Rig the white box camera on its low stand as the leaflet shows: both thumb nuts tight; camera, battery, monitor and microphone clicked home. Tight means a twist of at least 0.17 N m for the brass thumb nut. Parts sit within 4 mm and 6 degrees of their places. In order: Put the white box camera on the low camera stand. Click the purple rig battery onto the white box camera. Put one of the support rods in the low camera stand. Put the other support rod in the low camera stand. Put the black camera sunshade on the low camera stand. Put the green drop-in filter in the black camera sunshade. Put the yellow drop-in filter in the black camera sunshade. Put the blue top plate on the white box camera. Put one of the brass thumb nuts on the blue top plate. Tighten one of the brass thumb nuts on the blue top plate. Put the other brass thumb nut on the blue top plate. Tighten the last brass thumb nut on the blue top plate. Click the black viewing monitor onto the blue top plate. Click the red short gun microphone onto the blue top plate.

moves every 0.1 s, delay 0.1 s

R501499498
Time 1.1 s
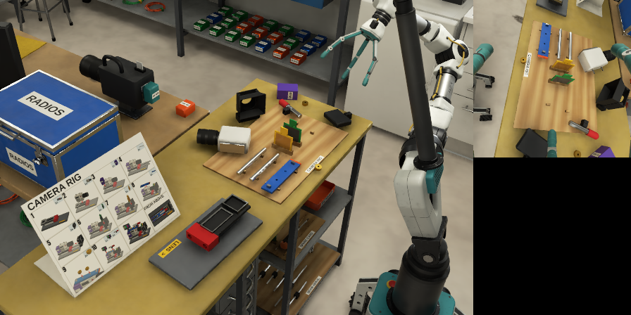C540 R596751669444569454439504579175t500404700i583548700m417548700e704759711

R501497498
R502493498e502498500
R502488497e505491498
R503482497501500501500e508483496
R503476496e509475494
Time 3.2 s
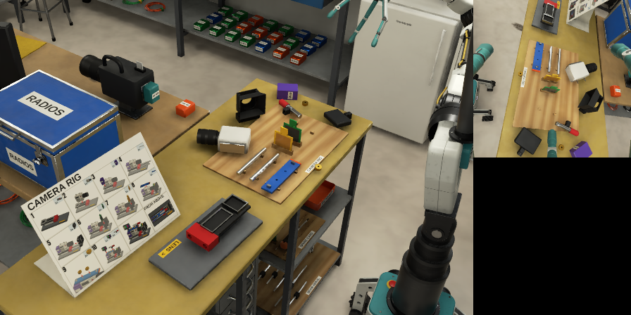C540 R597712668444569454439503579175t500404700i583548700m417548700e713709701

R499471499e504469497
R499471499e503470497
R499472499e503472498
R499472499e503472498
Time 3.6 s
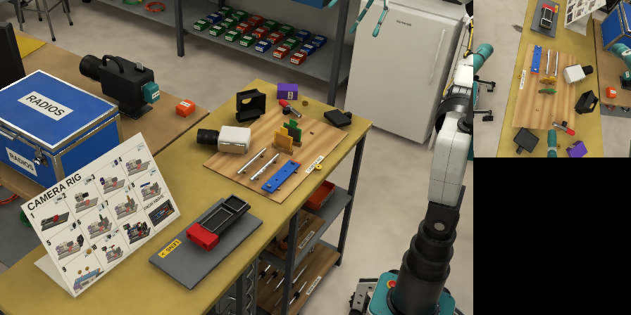C540 R597704668444569454439503579175t500404700i583548700m417548700e714699699

R500472499e503473499
R500471499e502472499
R500472499e502473500
R499471498e501472500
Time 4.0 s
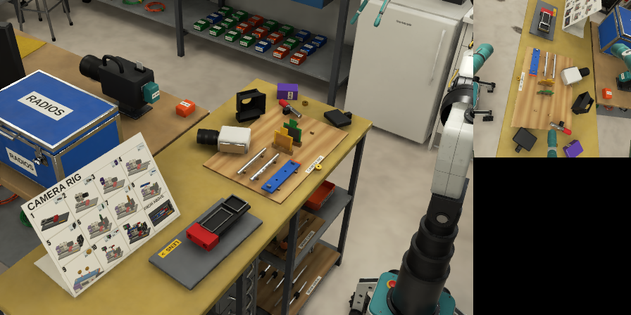C540 R596695669444569454439503579175t500404700i583548700m417548700e714689698

R499471498e501472500
R499471498500500499500e501472500
R500473499e502474501
R500477499e503477503
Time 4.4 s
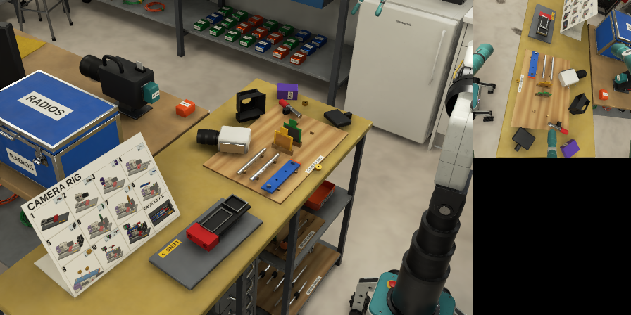C540 R596686669444569454439503579175t500404700i583548700m417548700e714679698

R500483499500500500500e503483503
R500488498
R500494498
hold
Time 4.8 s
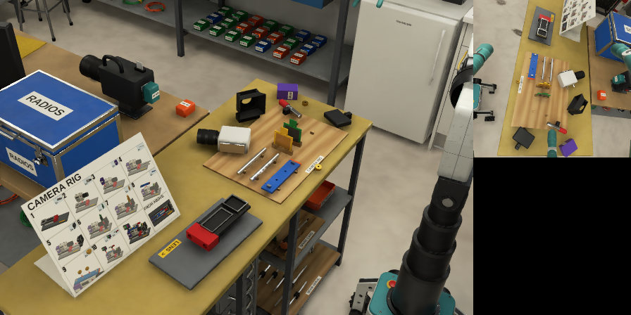C540 R596681669444569454439504579175t500404700i583548700m417548700e715674698

hold
hold
hold
B502505499
B506514496
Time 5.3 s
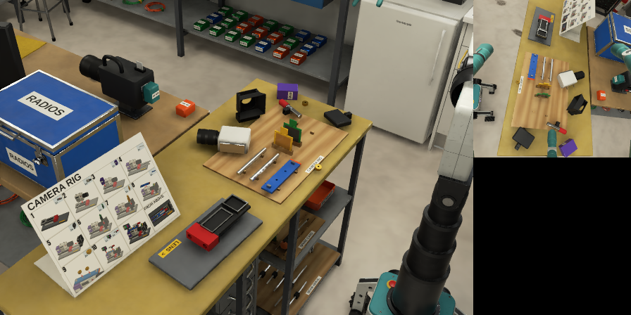C540 R596681669444569454439504579175t500404700i583548700m417548700e714674697

B511525492
B515536489
B519545486
B523552484
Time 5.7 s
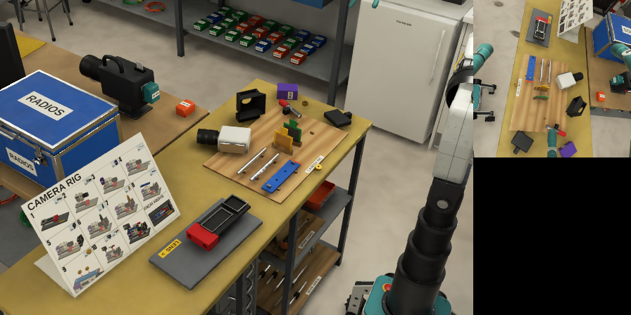C540 R589681664443569455441504581175t500404700i583548700m417548700e706672686

B526557482
B527560481
B528561481
B528561481
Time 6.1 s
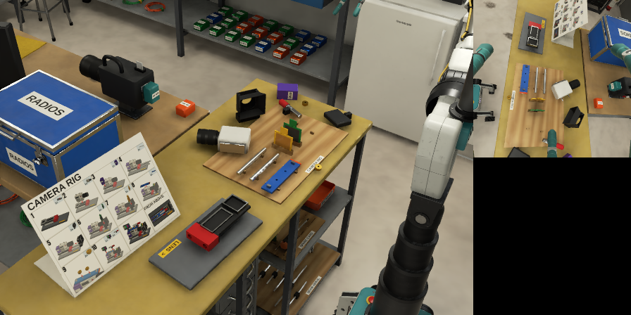C540 R572681649441569458445504584175t500404700i583548700m417548700e691673667

B526559482
B524554483
B522548485
B518541487
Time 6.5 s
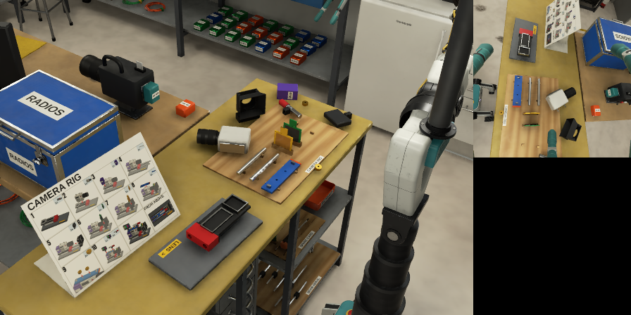C540 R556681638439569462450503586175t500404700i583548700m417548700e677674650

B513531491
B509521494
hold
hold
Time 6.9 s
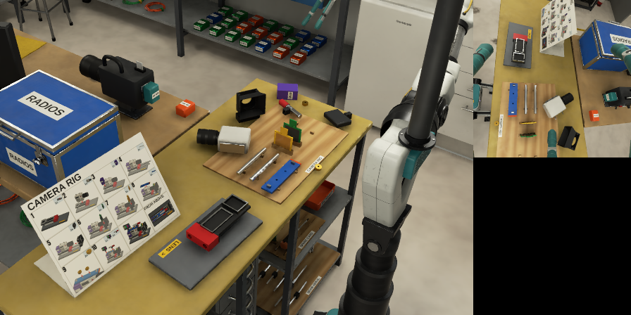C540 R548681632438569463452504588175t500404700i583548700m417548700e671675644

hold
hold
hold
hold
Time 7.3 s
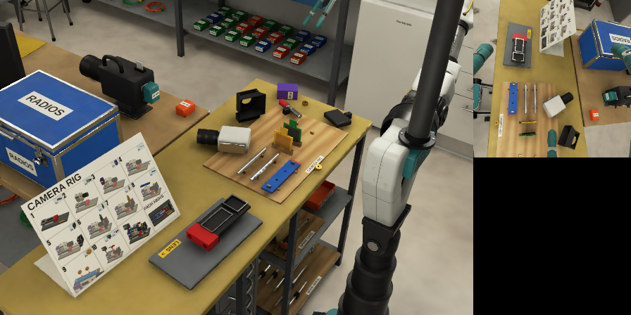C540 R550681635437568463452504588175t500404700i583548700m417548700e671674644

hold
hold
hold
hold
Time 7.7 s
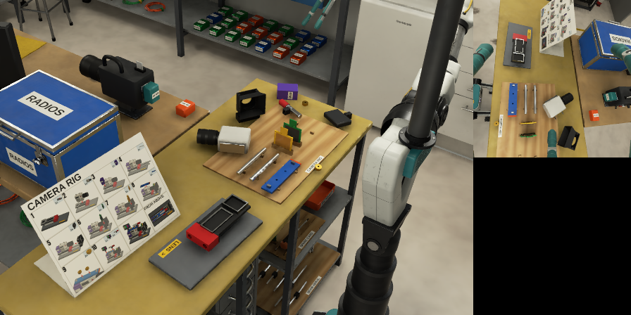C540 R548681633438569463452504588175t500404700i583548700m417548700e670674644

hold
hold
hold
R501499500498502500500
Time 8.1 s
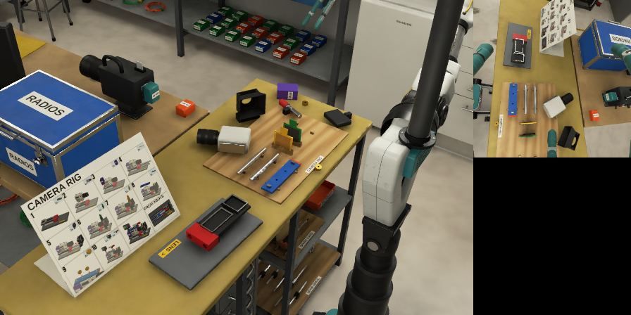C540 R548681633438569463452504588175t500404700i583548700m417548700e670674644

R502499503497503501500
R503499506495505501500e508509502
R504499509493506501500e511511501
R505500511491508501500e513512501
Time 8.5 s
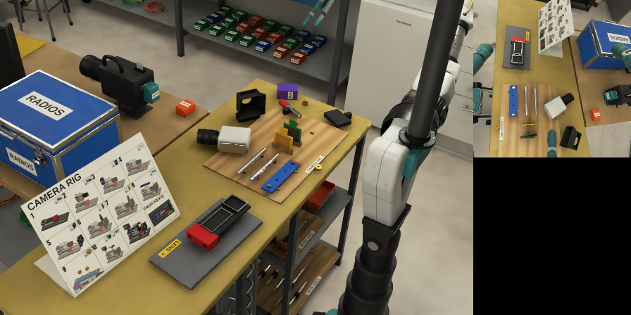C540 R549681635436567462456508589175t500404700i583548700m417548700e672675644

R506500513489510502500e514516502
R507501516486511502500e516519502
R508502519484512502500e517522503
R508503521481513502500e518525503
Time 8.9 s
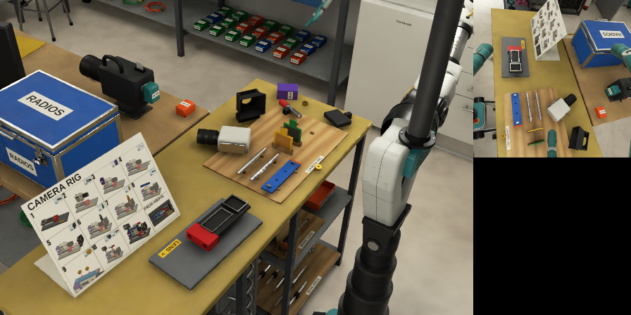C540 R551681640430560461466520592175t500404700i583548700m417548700e676680644

R507504523479514503500e518528504
R507506524477515503500e518531504
R506508526475515503500e517534505
R505510526472515503500e515536506
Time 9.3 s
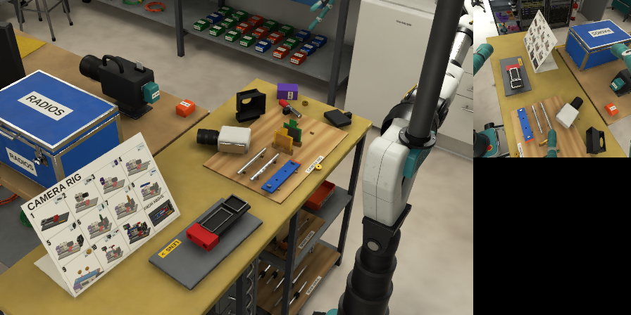C540 R552682648422548459479541589175t500404700i583548700m417548700e682688645

R503512527469515503500e514538506
R501515527467514502500e512542507
R498518527465513502500e507543509
R494520525463512501500e504546510
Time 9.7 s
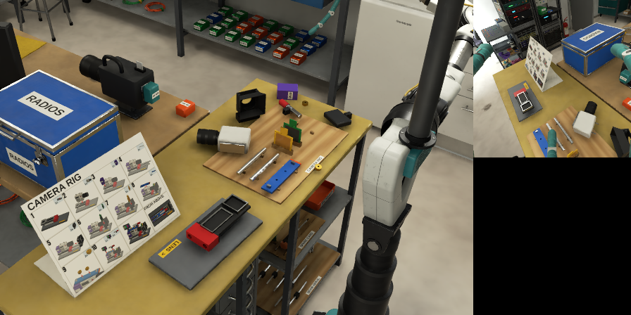C540 R552686657415532458490569572175t500404700i583548700m417548700e686699647

R488523523460511501500e502548510
R483526520459509500500e496549512
R477528517457508499500e491549514
R470530513456505497500
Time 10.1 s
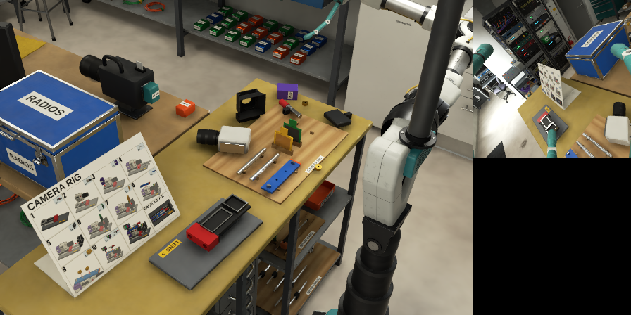C540 R548693665410513458496593536175t500404700i583548700m417548700e685714650

R463532507455503496500
R456534501455501494500e475540515
R449536494454499492500e472535514
R443536486455498490500e466530515
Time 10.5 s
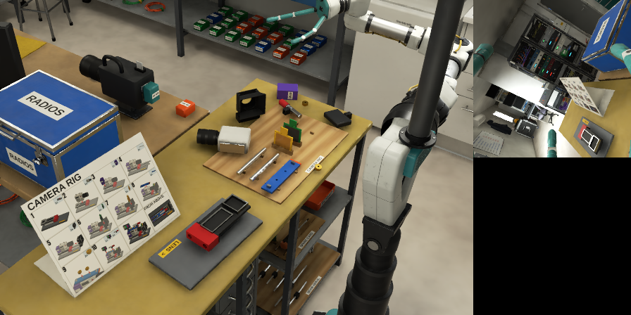C540 R536702667410497457502599487175t500404700i583548700m417548700e678728655

R438537476455496488500e460528516
R433539468456494485500e458522515
R431539460458493483500e453518515
R429539454460493481500e449510515
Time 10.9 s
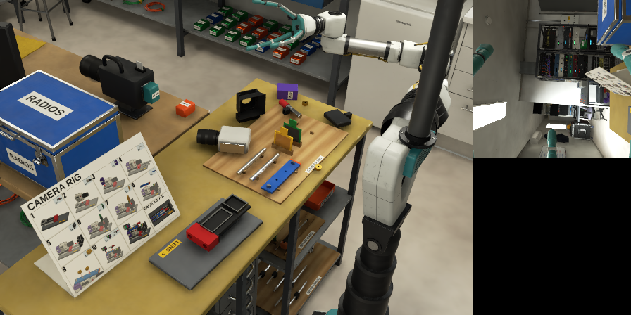C540 R516714659411489455518580443175t500404700i583548700m417548700e664736660

R426539457463495479500e446504514
R422539475468504479500e448497512
R422539510476516480500e452489510
R431540550487529481500e463485507
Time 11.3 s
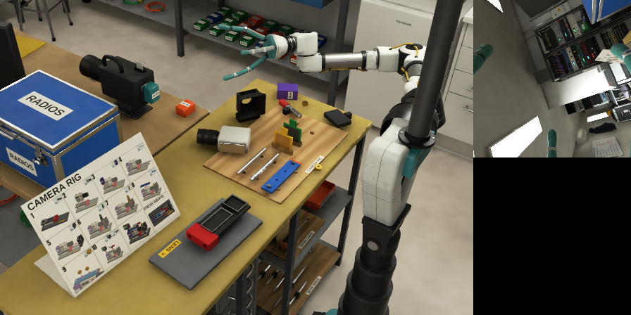C540 R491726651409491459532549419175t500404700i583548700m417548700e647736664

R448542583496536480500e471485505
R466546602503538477500e479486503
R483548606505536474500e481490502
R496550597504531470500e479491502
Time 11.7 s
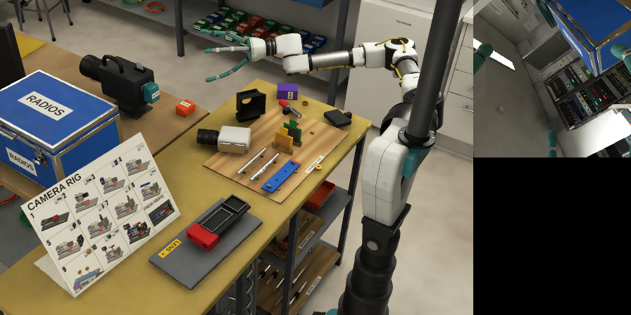C540 R476741681401511496509542410175t500404700i583548700m417548700e638732666

R505551583500526468500e477494501
R511550566494521467500e472494501
R514549548487517468500e469495500
R515547530479515469500e464494499
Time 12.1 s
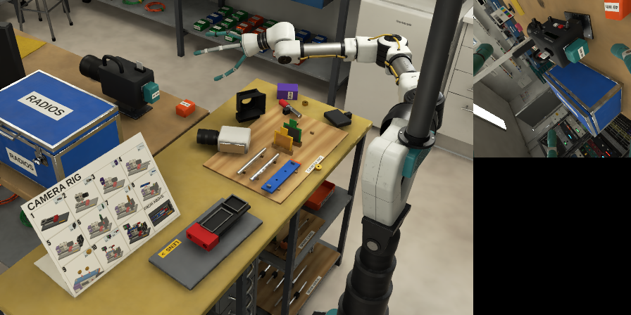C540 R478760706412544518500537407175t500404700i583548700m417548700e630730666

R516544514471515471500e462496497
R516541500465517473500
R516537489461520474500
R517532481458523475500
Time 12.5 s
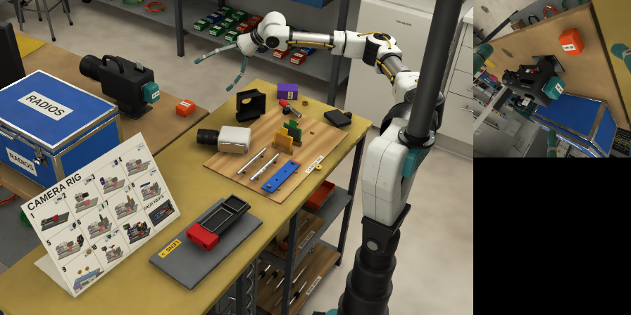C540 R484776709432572511489505401175t500404700i583548700m417548700e619728665

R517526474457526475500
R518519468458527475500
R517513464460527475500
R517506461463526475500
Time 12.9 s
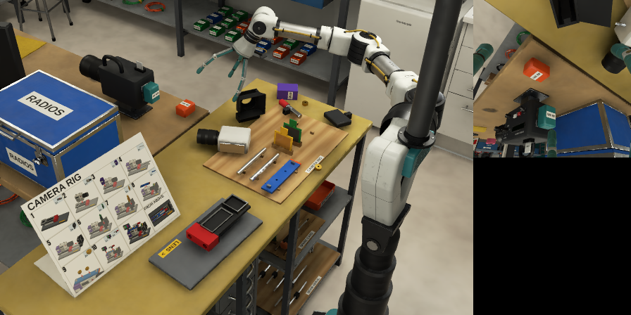C540 R491785700454588489458468415175t500404700i583548700m417548700e606726662

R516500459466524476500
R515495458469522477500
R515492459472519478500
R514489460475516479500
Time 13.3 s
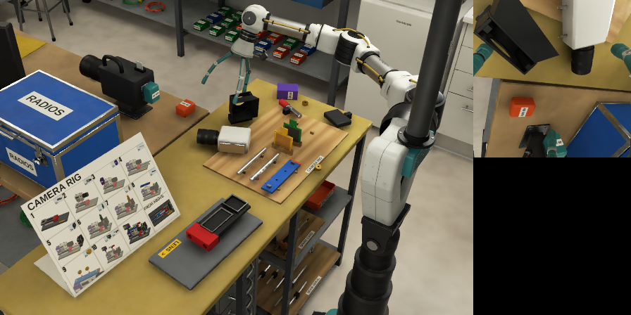C540 R497785686471590467430456443175t500404700i583548700m417548700e596724659

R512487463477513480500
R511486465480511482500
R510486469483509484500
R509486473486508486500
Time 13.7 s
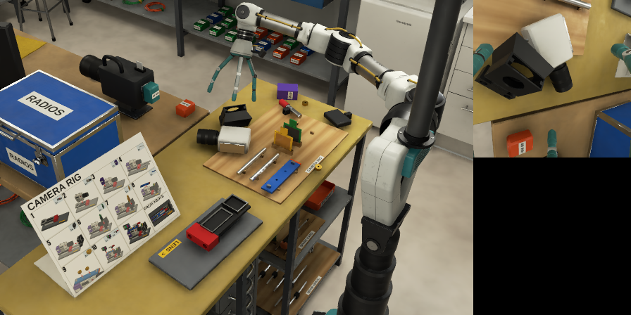C540 R501781675483585450415461463175t500404700i583548700m417548700e588722655

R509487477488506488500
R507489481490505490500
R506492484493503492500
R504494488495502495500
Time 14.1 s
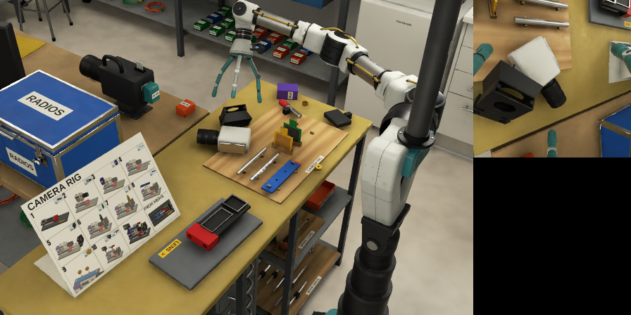C540 R503778668489580441409468473175t500404700i583548700m417548700e584721653

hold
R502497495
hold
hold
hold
